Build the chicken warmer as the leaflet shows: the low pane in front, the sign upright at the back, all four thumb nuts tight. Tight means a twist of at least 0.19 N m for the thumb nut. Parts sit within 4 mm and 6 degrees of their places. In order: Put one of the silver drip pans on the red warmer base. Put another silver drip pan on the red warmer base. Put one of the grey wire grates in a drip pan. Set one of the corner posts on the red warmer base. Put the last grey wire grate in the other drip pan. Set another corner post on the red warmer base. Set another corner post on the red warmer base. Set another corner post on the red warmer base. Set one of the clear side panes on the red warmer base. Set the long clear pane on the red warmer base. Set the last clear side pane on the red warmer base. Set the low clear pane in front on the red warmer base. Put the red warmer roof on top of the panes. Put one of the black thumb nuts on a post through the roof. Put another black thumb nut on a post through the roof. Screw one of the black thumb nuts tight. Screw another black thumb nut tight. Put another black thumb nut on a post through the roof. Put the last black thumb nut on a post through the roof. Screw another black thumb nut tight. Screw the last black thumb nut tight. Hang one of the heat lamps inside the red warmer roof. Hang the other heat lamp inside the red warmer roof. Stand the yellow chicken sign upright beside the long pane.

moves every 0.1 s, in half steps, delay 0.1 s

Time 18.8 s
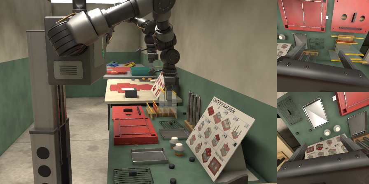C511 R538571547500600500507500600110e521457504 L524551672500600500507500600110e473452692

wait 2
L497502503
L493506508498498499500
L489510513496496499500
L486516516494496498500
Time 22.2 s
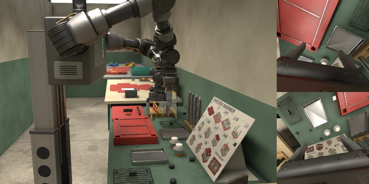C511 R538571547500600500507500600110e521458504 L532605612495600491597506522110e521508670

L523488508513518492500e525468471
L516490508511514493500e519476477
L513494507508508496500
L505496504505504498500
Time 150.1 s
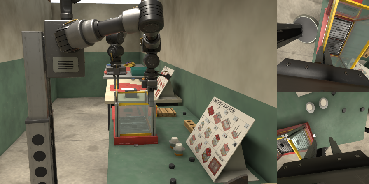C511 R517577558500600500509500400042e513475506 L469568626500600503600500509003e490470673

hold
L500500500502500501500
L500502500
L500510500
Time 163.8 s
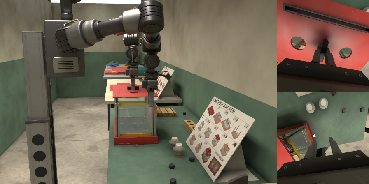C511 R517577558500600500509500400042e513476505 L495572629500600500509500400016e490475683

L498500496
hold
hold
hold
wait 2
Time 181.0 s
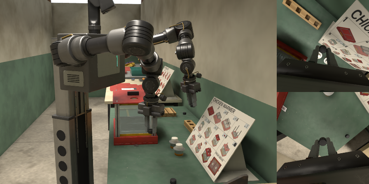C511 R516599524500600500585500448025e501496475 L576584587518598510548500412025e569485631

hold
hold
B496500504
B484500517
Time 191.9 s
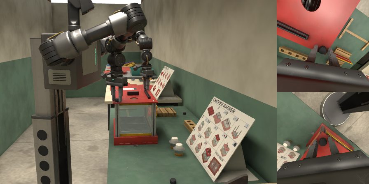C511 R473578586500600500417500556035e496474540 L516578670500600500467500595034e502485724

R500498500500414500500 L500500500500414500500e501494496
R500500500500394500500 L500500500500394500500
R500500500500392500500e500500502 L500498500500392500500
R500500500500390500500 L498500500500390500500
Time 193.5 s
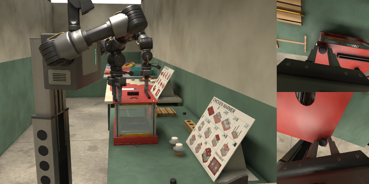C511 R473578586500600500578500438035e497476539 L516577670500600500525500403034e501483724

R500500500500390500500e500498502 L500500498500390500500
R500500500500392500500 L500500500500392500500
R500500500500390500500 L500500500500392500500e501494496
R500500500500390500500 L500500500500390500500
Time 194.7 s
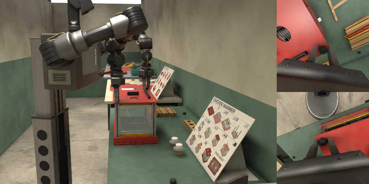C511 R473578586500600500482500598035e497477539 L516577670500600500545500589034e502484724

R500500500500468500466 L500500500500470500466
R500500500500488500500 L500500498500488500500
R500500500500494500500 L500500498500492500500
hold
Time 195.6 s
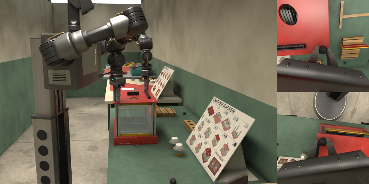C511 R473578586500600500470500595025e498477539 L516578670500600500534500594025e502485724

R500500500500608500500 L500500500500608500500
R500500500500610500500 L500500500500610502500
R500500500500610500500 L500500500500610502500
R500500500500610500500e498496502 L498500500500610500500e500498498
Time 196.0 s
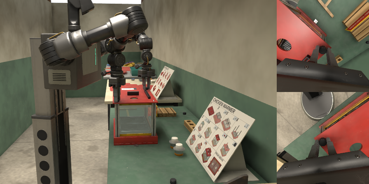C511 R473578586500600500548500588025e498477539 L516578670500600500591500541025e502485725

R498500500500612500500 L498500500500612500500
R498500500500612500500 L498500500502610500500
R500500500500610500500 L500500500502610500500
R500500500500610500500e498494500 L500500500500612502500e500498498
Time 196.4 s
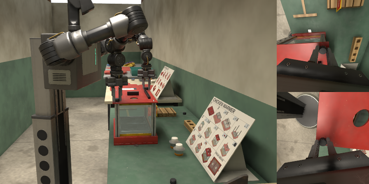C511 R473578586500600500597500525025e497477539 L516578670500600500592500461025e502486725

R500500500500612500500 L498500500500612502500
R498500500500610500500 L498500500502610500500
R500500500500610500500e498496500 L498500500502610500500e504500499
R500500500500610500500 L500500500502610500500
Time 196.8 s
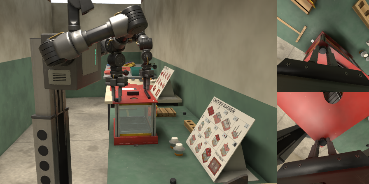C511 R473578586500600500584500446025e497476539 L516578670500600500534500406025e502486725

R500500500500612500500 L500500500502612500500e502496498
R500500500500610500500 L500500502500610500500
R500500500500610500500 L500500502502610500500
R500500500500612500500e498494502 L500500500502612500500e503498496
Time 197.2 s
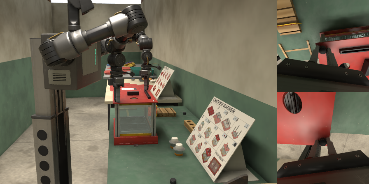C511 R473578586500600500517500402025e497476539 L516578670500600500454500411025e502486725

R500500500500610500500 L500500500502612500500
R500500500500612500500 L500500500500612500500
R500500500500610500500 L500500502500610500500e500500498
R500500500500610500500 L500500502500610500500
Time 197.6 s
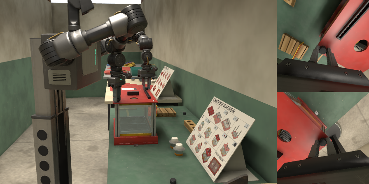C511 R473578586500600500440500420025e497475540 L516578670500600500404500474025e502486725

R500500498500610500500e498494502 L500500500500610500500
R500500498500610500500 L500500500500608500500
R500500500500610500500 L500500500500610500500e500500498
R500500500500610500500 L500500500500610500500
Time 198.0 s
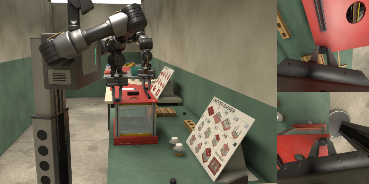C511 R473578586500600500401500489025e497475540 L516578670500600500414500551025e502487725

R500500500500612500500 L500500500500612500500
R500500500500604500510e497494504 L500500500500604500510e500498500
R500500500500564500509 L500500500500566500509
R500500500500524500500
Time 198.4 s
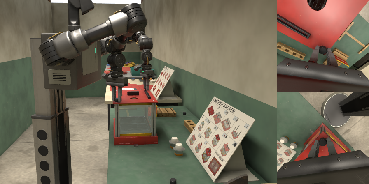C511 R473578586500600500416500555035e496474540 L516578670500600500467500594035e502487725

L500500500500504500500
R500500498500492500500 L500500500500492500500
R498500498500454500500 L500500500500454500500
R498500500500414500500 L498498500500414500500
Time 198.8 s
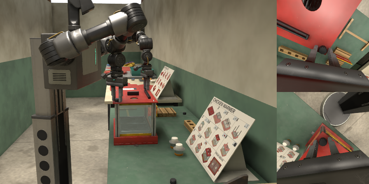C511 R473578586500600500410500544034e496474540 L516578670500600500456500590034e502487725

R500498500500394500500 L498498500500396500500e501498494
R500498500500390500500 L500500500500390500500
R500500500500392500500e498498502 L500500500500390500500
R500500500500392500500 L500500500500390500500e501496494
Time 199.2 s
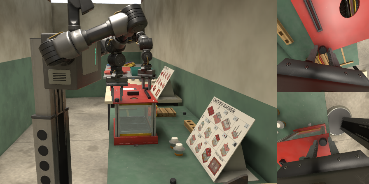C511 R473578586500600500406500467034e496475540 L516578670500600500405500531034e502487725

R500500500500392498500 L500500500500392500500
R498500500500390498500 L500500500500390500500
R498500500500390500500 L498500498500392500500e500496498
R500500500500390500500 L500498500500390500500
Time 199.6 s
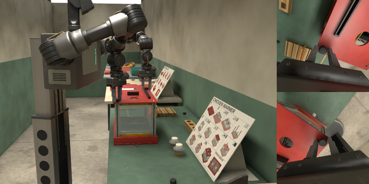C511 R473578586500600500459500409034e497475540 L516578670500600500412500453034e502486725

R500500500500392500500e500500500 L500498500500392500500
R500500500500392500500 L500500498500392500500
R500500500500390500500 L498500500500390500500e501498494
R500500500500390500500 L500500500500390500500
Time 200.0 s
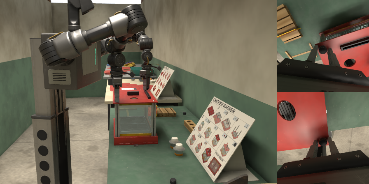C511 R473578586500600500537500407034e497476539 L516578670500600500473500404034e502486725

R500500498500390500500 L500500500500390500500
R500500500500390500500e498498500 L500500500500390500500e501496496
R500500500500390500500 L498500500500390500500
R498500500500390500500 L498498498500390500500
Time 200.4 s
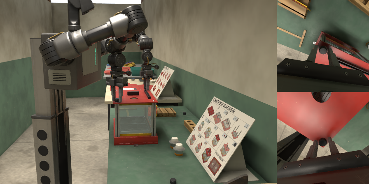C511 R474578586500600500593500464034e497476540 L516578670500600500552500414034e502486725

R498500500500392500500 L498500500502392500500e503496496
R500500500502390500500 L500500500502390500500
R500500500502390500500e501500496 L500500500500390500500
R500500500500390500500 L500500500500390500500
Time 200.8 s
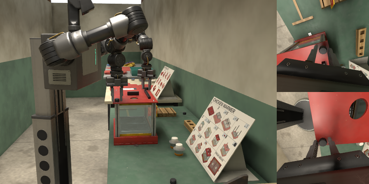C511 R473578586500600500591500542034e497477539 L516578670500600500598500479034e502485724

R500498500500390500500 L500500500500392500500e500496500
R498500500500390500500 L500500500500392500500
R500500498500392500500 L500498500500390500500
R500500500500392500500e500498502 L500498498500390500500e498498500
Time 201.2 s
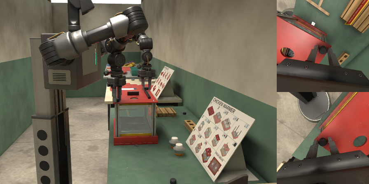C511 R473578586500600500532500595034e498477539 L516578670500600500583500556034e502485724

R500500500500390500500 L500500500500390500500
R500500500500398498500 L498500500500398500500
R500498500500434500500 L498500500500434500500e500496500
R500500500500470500466 L500500500500470500466
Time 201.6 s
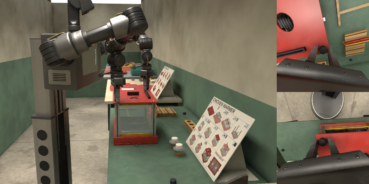C511 R473578586500600500464500593034e498477539 L516578670500600500528500596034e502485724

R500500498500488500500 L500500500500488500500
R498500498500492500500 L500500500500492500500
hold
hold
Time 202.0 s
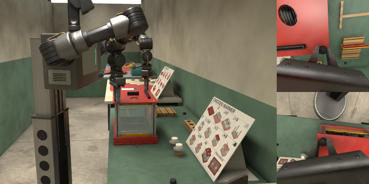C511 R473578586500600500458500591025e498478539 L516578670500600500522500598025e502485724

hold
R500500500
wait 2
R500500500500546500500 L500500500500546500500
R500500500500592500500e497494504 L500500500500590500500
R500500500500608500500 L500500500500608500500
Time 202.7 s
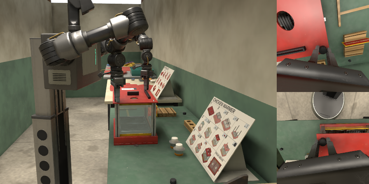C511 R473578586500600500490500599025e498477539 L516578670500600500552500585025e502485724

R500500500500610500500 L500500500500610500500e500498498
R500500500500610500500 L498500498500610500500
R500500500500610500500 L498500498500610500500
R500500500500610500500e498494502 L500500500500610500500e500500500
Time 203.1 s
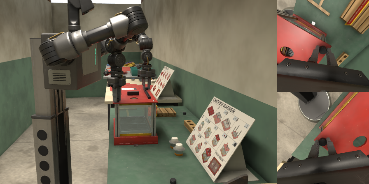C511 R473578586500600500566500575025e498477539 L516578670500600500598500520025e502486724

R500500500500610500500 L500500500500610500500
R498500500500612500500 L498500500500612500500
R498500500500610500500 L500500500500610500500e500500498
R500500500500610500500 L500500500502610500500
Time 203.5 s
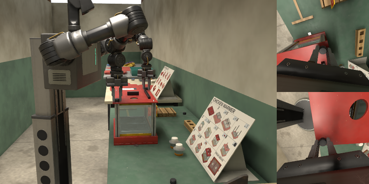C511 R473578586500600500600500503025e497477539 L516578670500600500581500442025e502486725

R500500500500610500500e498494502 L498500500502610500500
R500500500500612500500 L498500500500612500500
R500500500500610500500 L500500502500610502500e498496500
R500500500500610500500 L500500500502610502500
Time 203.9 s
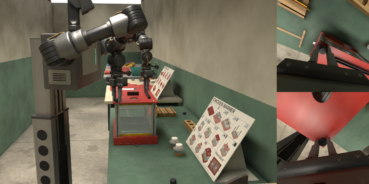C511 R473578586500600500571500430025e497476539 L516578670500600500514500401025e502486725

R500500500500612500500 L500500500502612500500
R500500500500610500500e497492504 L498500500500610500500
R500500500500610500500 L500500502500610500500
R498500500500612500500 L500500502500612500500
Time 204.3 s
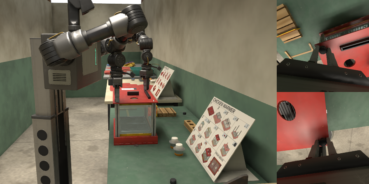C511 R473578586500600500497500400025e497475540 L516578670500600500437500422025e502486725

R500500500500612500500 L500500500502610500500e502496498
R500500500500612500500 L500500500502610500500
R500500500500610500500 L500500500500610500500
R500500500500612500500e498496500 L500500500500612500500e502500502
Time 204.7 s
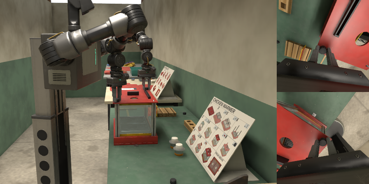C511 R473578586500600500425500434025e497475540 L516578670500600500400500493025e502487725

R500500500500612500500 L500500500500612500500
R500500500500608500500 L500500500500610500500
R500500498500610500500e498496500 L500500500500610500500e500498502
R500500498500612500500 L500500500500610500500
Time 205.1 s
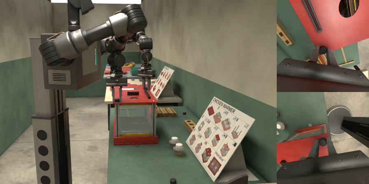C511 R473578586500600500401500510025e496475540 L516578670500600500427500568025e502487725

R498500500500602500510 L500500500500602500510
R500500500500564500509 L500500500500566500509
R500500500500524500500
hold
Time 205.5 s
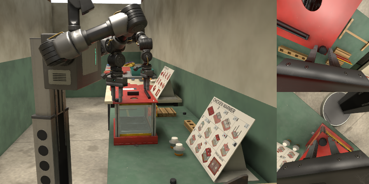C511 R473578586500600500417500556035e496475540 L516578670500600500468500595034e502487725

R498500500500492500500 L500498500500492500500
R498498500500456500500e498496500 L500498500500454500500e500494498
R500498500500414500500 L500500500500414500500
R500500500500394500500 L498500500500396500500
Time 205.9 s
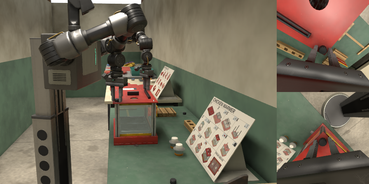C511 R473578586500600500404500527034e496474540 L516578670500600500439500579034e502487725

R500500500500392500500e500500498 L498500500500392500500e500496498
R500500500500390500500 L500500500500390500500
R500500498500390500500 L500500500500390500500
R500500500500390500500e500500498 L500500500500390500500e502496500
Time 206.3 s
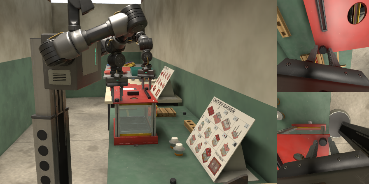C511 R473578586500600500414500449034e497475540 L516578670500600500401500511034e502487725

R500500500500392500500 L500500500500392500500
R500500500500390500500 L500498500500390500500
R498500500500392500500 L498500500500392500500e501498496
R500500500500392500500 L498500500500392498500
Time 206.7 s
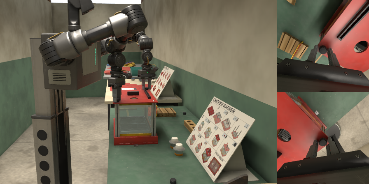C511 R473578586500600500477500403034e497476540 L516578670500600500423500436034e502486725

R500500500500390500500e500498498 L500500498500390498500
R500500498502392500500 L500500498500390500500
R498500498500390500500 L500498500500390500500e501496496
R498500500500390500500 L500498500500390500500
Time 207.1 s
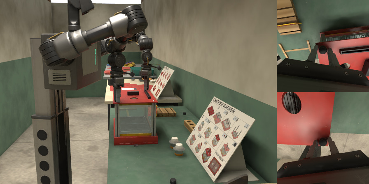C511 R473578586500600500555500417034e497476539 L516578670500600500494500400034e502486724

R500500500500390500500 L500500500500392500500
R500500500502390500500e498498498 L498500500500390500500e498496500
R500500500502392500500 L500500500500392500500
R500500500500390498500 L500500498500390500500
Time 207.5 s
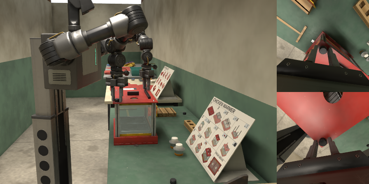C511 R473578586499600500599501483034e497476539 L516578670500600500568500427034e502486724

R500500500500392498500 L498500500500392500500e500500498
R500500500500392500500 L500500500500392500500
R500500500500390500500 L500498500500390500500e498494498
R500500500500390500500 L500500500500390500500
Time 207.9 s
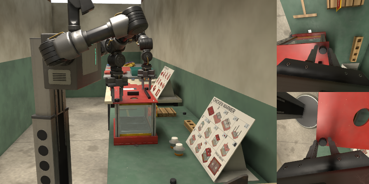C511 R473578586500600500580500560034e498477539 L516578670500600500600500500034e502485724

R500498500500392500500e497496504 L500500500500392500500
R500498500500392500500 L498500500500392500500
R498500500500392500500 L498500500500392500500e500496498
R498500500500392500500 L500500500500390500500
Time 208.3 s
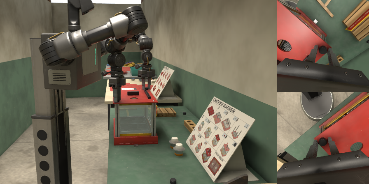C511 R473578586500600500512500599034e498477539 L516578670500600500570500572034e502485724

R500500498500398500500 L500498498500396500500
R500500498500432500500 L500500498500432500500
R500500500500470500466 L500500500500472500466
R500500500500488500500 L500500502500490500500
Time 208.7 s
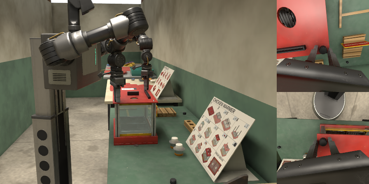C511 R473578586500600500462500592034e498478539 L516578670500600500525500597034e502485724

R500500500500492500500 L500500502500492500500
hold
hold
hold
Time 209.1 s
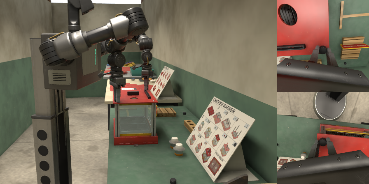C511 R473578586500600500458500591025e498478538 L516578670500600500521500598025e502486725

hold
R500500500500546500500e497492505 L500500500500546500500e498494498
R500500500500592500500 L500500500500592500500
R500500500500610500500 L498500500500608500500
R500500500500608500500 L500500498500608500500e500500498
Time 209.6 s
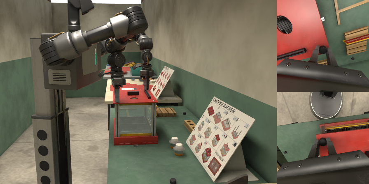C511 R473578586500600500500500600025e498477539 L516578670500600500560500580025e502485725

R500500500500610500500 L500500498500612500500
R500500500500610500500 L498500500500612500500
R500500500500612500500e499494504 L498500500500612500500e500500498
R500500500500612500500 L500500500502610500500
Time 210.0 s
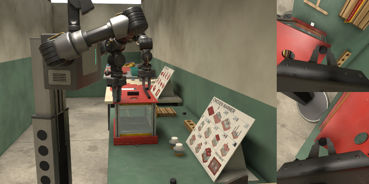C511 R473578586500600500573500568025e497477539 L516578670500600500599500510025e502485725

R498500500500610500500 L500500500502608500500
R500500500500610500500 L500500500500610500500e498498500
R500500500500610502500 L500500500500610500500
R500500500500612500500e498492502 L498500500502612500500
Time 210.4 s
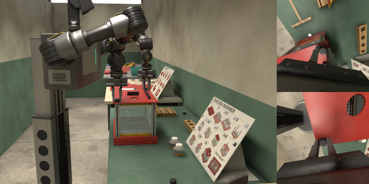C511 R473578586500600500600500493025e497477539 L516578670500600499576500435025e502485725

R498500500500610500500 L498500500502612500500
R498500500500610500500 L500500502502610500500
R500500500500612500500 L500500502502610500500
R500500500500610500500 L500500502502610500500e502498498
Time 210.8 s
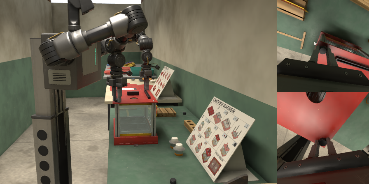C511 R473578586500600500563500422025e497476540 L516578670500600500504500400025e502487725

R500500500500610500500 L500500500502612500500
R498500500500610500500e498494500 L500500500502610500500
R500500500500612500500 L500500500500610500500e501498496
R500500500500612500500 L500500502500612500500
